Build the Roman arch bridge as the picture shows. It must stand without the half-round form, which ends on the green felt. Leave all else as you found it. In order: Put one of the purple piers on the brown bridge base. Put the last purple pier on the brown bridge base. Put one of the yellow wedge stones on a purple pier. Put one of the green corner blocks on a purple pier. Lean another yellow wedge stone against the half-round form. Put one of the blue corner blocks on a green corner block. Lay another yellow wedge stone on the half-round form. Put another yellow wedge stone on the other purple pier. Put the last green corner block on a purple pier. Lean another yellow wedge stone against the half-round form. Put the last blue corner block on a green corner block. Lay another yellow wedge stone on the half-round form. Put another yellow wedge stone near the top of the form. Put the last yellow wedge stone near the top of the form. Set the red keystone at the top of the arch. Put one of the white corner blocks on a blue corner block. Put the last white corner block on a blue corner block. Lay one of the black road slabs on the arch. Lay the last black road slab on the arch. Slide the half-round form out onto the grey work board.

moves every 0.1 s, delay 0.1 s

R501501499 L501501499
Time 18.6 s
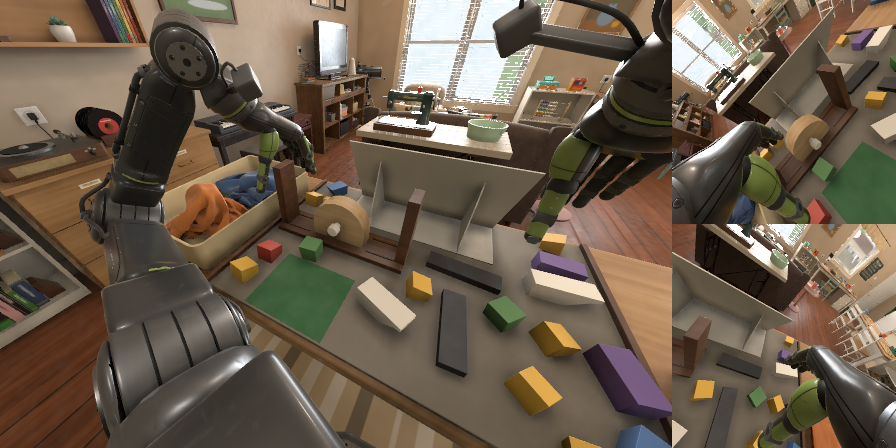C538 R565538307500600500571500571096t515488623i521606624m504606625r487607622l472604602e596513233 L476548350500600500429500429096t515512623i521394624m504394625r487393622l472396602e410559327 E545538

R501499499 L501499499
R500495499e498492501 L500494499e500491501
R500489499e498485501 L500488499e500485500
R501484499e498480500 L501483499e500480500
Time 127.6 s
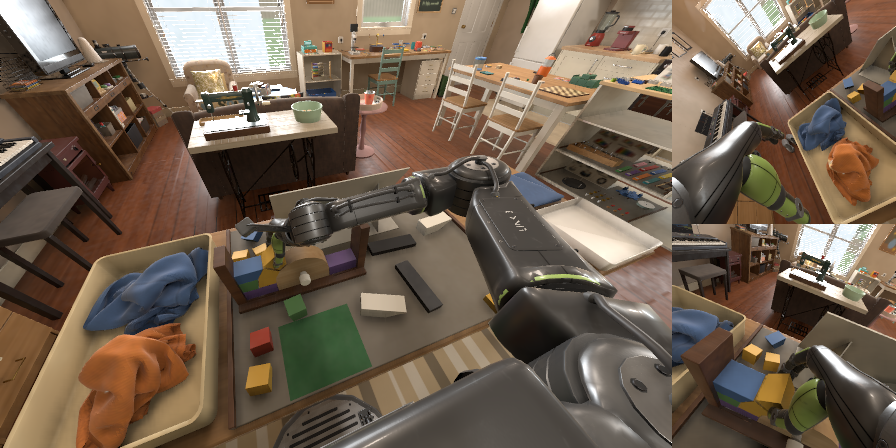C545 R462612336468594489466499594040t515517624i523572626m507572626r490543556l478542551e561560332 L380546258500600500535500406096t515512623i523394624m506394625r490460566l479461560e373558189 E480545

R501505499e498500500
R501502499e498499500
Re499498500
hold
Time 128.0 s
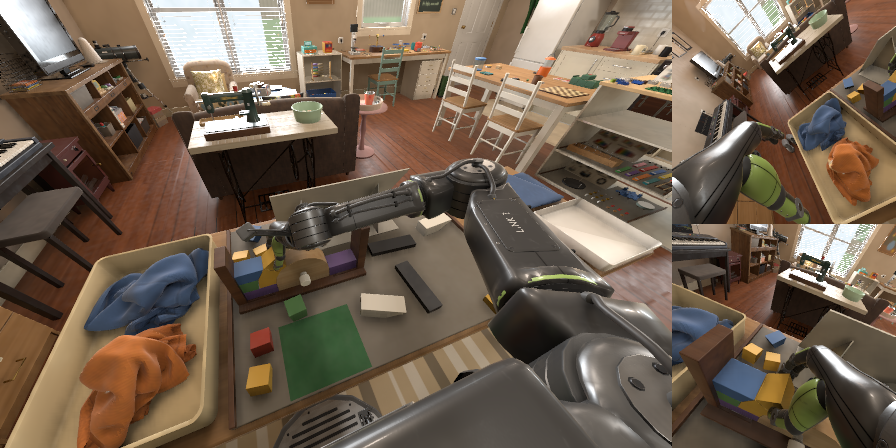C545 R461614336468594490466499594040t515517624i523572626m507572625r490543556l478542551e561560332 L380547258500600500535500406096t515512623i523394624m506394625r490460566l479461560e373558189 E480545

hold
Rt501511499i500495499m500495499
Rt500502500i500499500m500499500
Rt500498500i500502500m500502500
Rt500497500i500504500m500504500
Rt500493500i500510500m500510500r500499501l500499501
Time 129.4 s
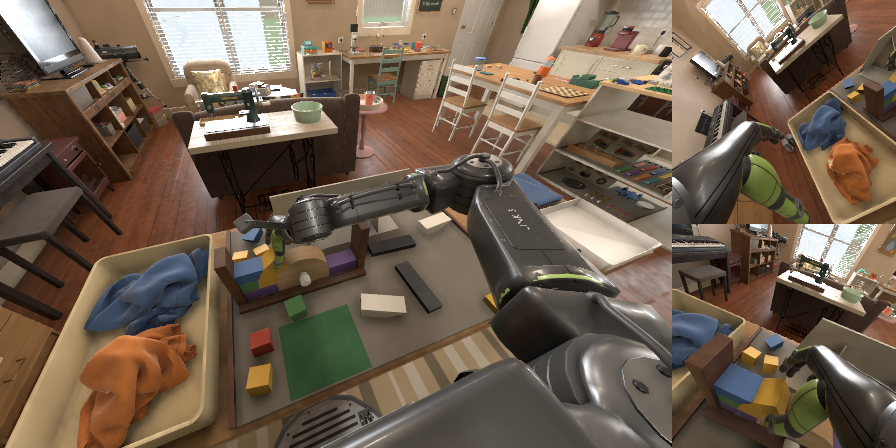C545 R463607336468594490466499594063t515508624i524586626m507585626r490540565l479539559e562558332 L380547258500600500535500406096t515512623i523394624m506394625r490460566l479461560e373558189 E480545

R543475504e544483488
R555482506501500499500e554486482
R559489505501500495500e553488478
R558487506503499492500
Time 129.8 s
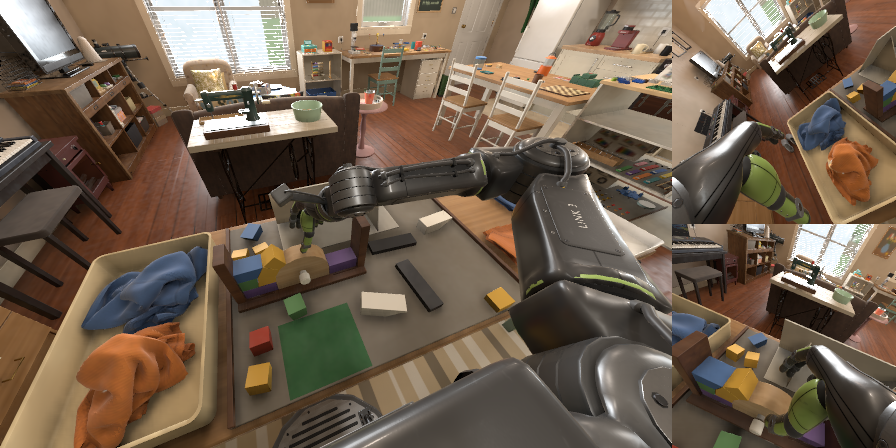C545 R482595339469595491466498594063t515508624i524586626m507586626r490540566l479539560e580550327 L380545258500600500535500406096t515512623i523394624m506394625r490460566l479461560e373557189 E480545

R558493505503499490500
R558493504503500490500
R559497503503500489500
R559500503503499489500e538500465
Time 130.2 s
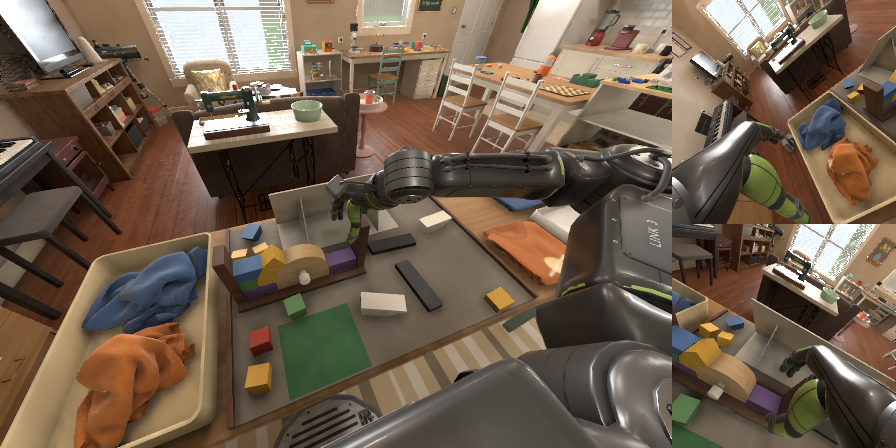C545 R508591341483598495466498594063t515508624i524586626m507586626r490540566l479539560e600547316 L380545258500600500535500406096t515512623i523394624m506394625r490460566l479461560e373556189 E480545

R560502502503500490500
R559505500503500490500
R558509498503500490500
R558512497503500490500
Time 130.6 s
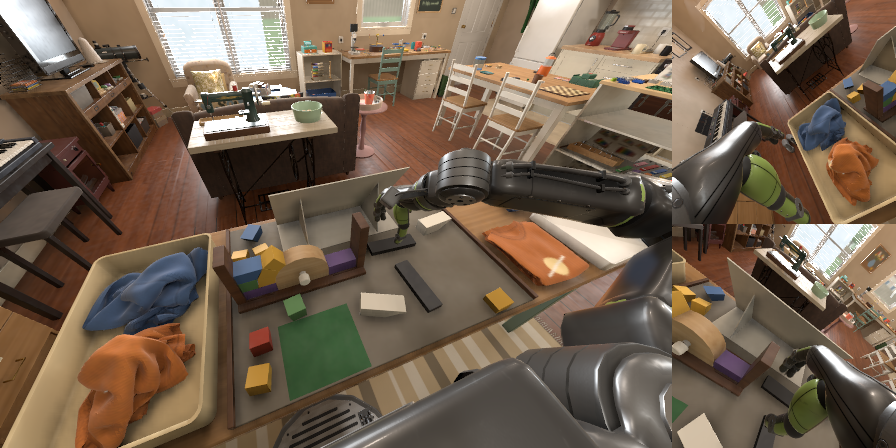C545 R537594342500600501465499594063t515508624i524586626m507586626r490540566l479539560e619552294 L380546258500600500535500406096t515512623i523394624m506394625r490460566l479461560e373557189 E480545

R557515495503499490500
R556518493503499490500
R555521491503500492500
R553524488502500494500e511511441
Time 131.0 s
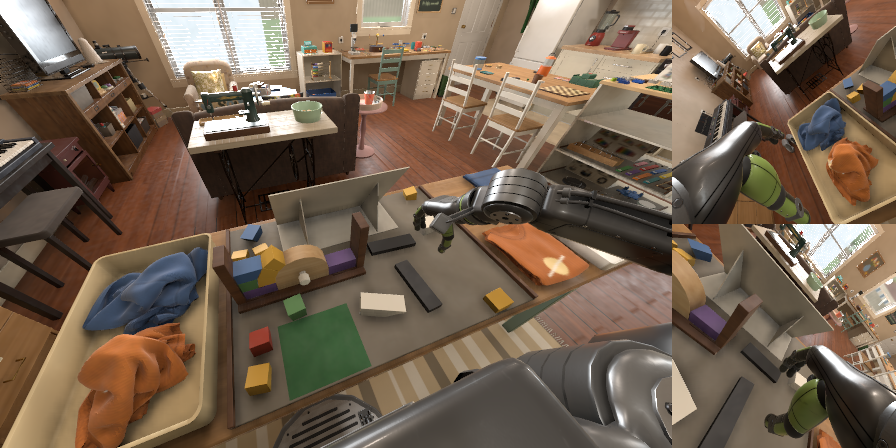C545 R559600340512599505464500593063t515508624i524586626m507586626r490540566l479539560e626556277 L380546258500600500535500406096t515512623i523394624m506394625r490460566l479461560e372557189 E480545

R552526486e506512439
R551528485e501508440
R550530483e496504445
R548532482e493501452
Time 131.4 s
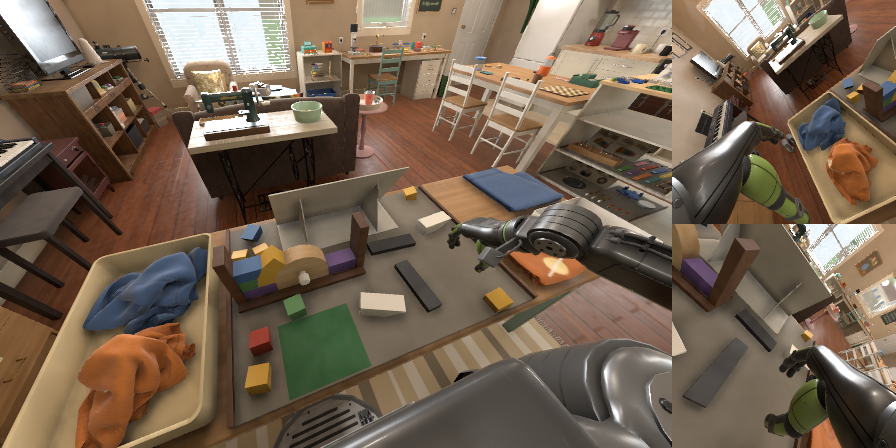C545 R583611333516599506464500593063t515508624i524586626m507586626r490540566l479539560e629560250 L380546258500600500535500406096t515512623i523394624m506394625r490460566l479461560e372557190 E480545

R546533482e492498459
R543532482e492496467
R537527484e493496476
R528523487
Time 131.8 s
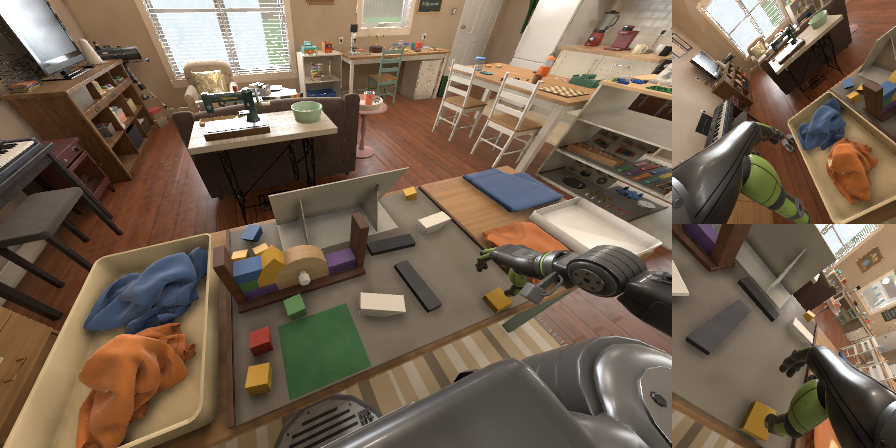C545 R602625325516599506464500593063t515508624i524586626m507586626r490540566l479539560e626560232 L380546258500600500535500406096t515512623i523394624m506394625r490460566l479461560e372557190 E480545

R519517491
R511511495
R505506499
hold
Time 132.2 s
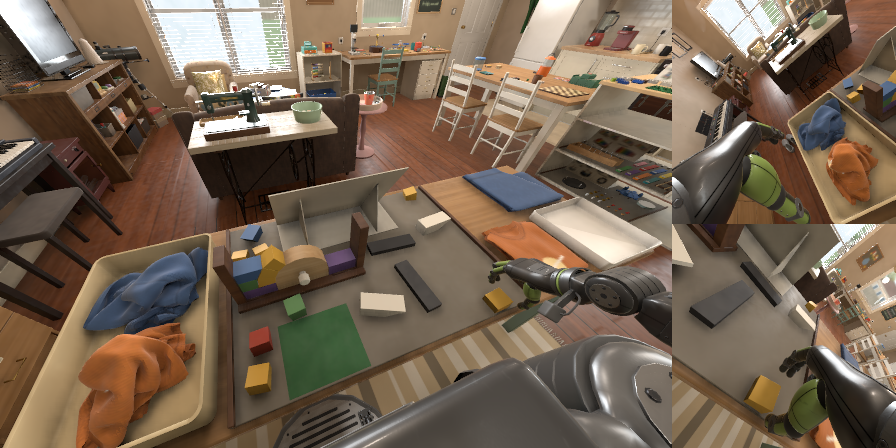C545 R610630322516599506464500593063t515508624i524586626m507586626r490540566l479539560e625559228 L380546258500600500535500406096t515512623i523394624m506394625r490460566l479461560e372557190 E480545

hold
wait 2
R498501501
R497502502
hold
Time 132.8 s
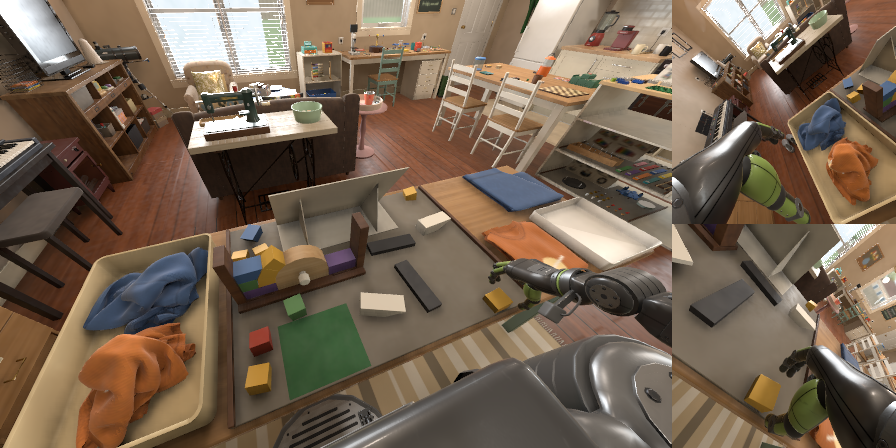C545 R610631322516599506464500593063t515508624i524586626m507586626r490540566l479539560e625559228 L380546258500600500535500406096t515512623i523394624m506394625r490460566l479461560e372557190 E480545

hold
R499501501
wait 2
R500505501
R500510501
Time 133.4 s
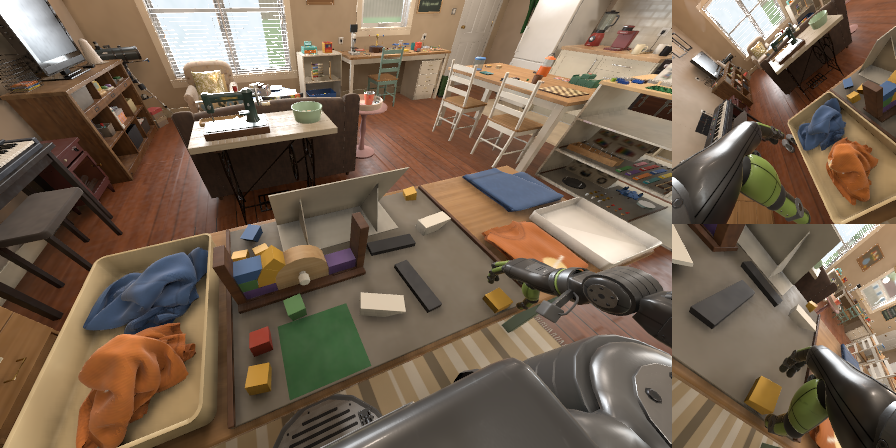C545 R609631322516599506464500593063t515508624i524586626m507586626r490540566l479539560e625559228 L380546258500600500535500406096t515512623i523394624m506394625r490460566l479461560e372557190 E480545

R500515501500501500500
R500519501
R501520501e500508503
R500517501t500505500i500497500m500495500e500507502
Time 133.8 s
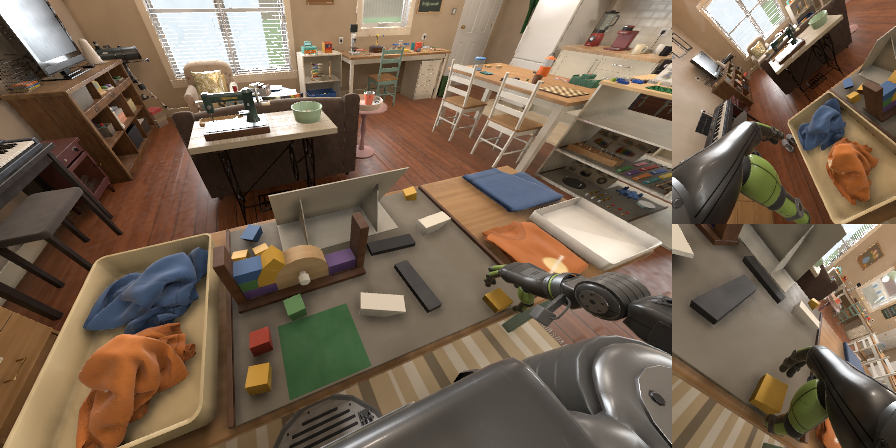C545 R609636322516599506465500594063t515508624i524586626m507586626r490540566l479539560e625561229 L380546258500600500535500406096t515512623i523394624m506394625r490460566l479461560e372557190 E480545

R500512501i500496500e500504502
R500509501t500505500i500496500m500494500e500502501
Rt500504500i500496500m500494500
Rt500504500i500495500m500494500
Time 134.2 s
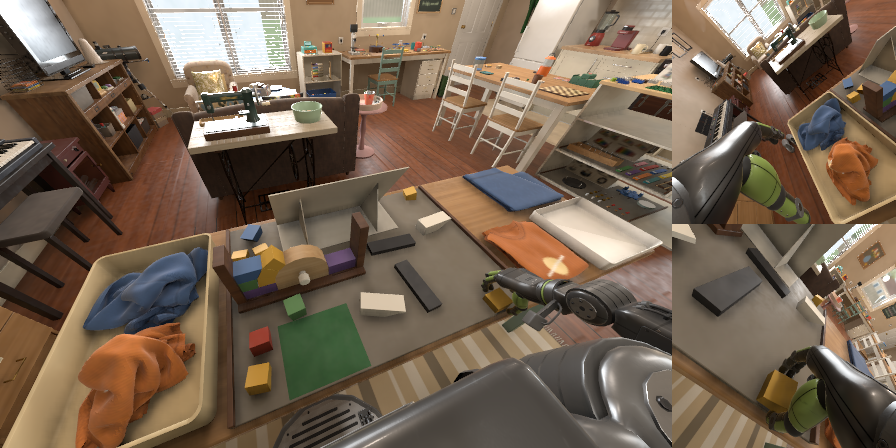C545 R610641322516599506465500594054t515513624i524582626m507580626r490540566l479539560e625564230 L380546258500600500535500406096t515512623i523394624m506394625r490460566l479461560e372557190 E480545

Rt500504500i500495500m500494500
Rt500504500i500495499m500494499
Rt500504500i500494499m500498499
Rt500499500i500495500
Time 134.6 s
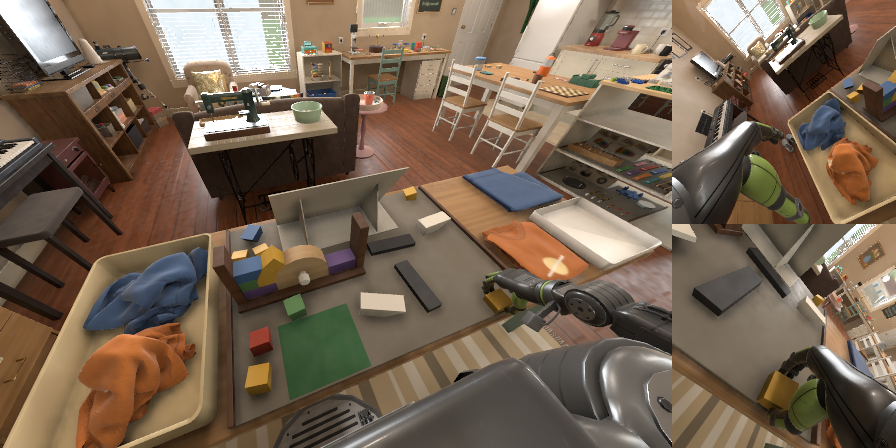C545 R610642322516599506465500594044t515516624i524576625m507574626r490540566l479539560e625564230 L380546258500600500535500406096t515512623i523394624m506394625r490460566l479461560e372557190 E480545

Rt500501500i500501501m500499500
Rt500508499i500499500m499495499r500500499l500500499
R499501500t501515498i499496499m499493498r500500497l500500497
R499494501t501519496i499492498m499491497l501500497
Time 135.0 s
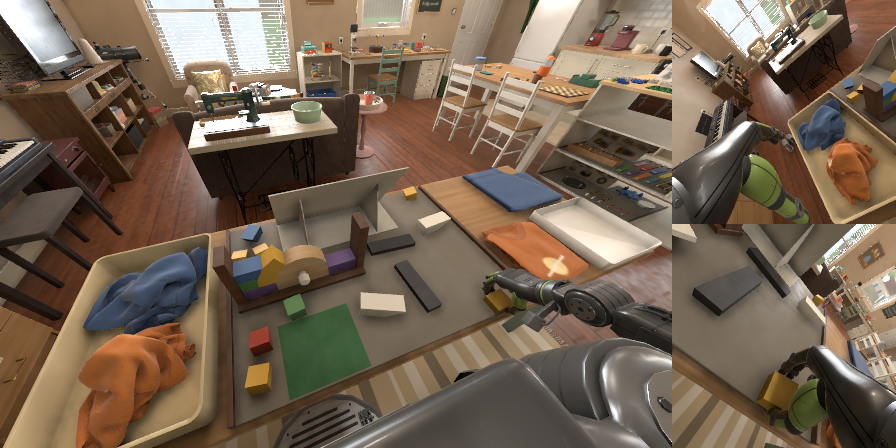C545 R610642322516599506465500594043t515516625i524574626m507573625r490541566l478539559e625564230 L380546258500600500535500406096t515512623i523394624m506394625r490460566l479461560e372557190 E480545

R498484502r500500497
R491472507i499491498m500490497r500500497l501501498e500492498
R482463512l500500498e501494504
R473458517499500500500r500500497l500500498e504496511
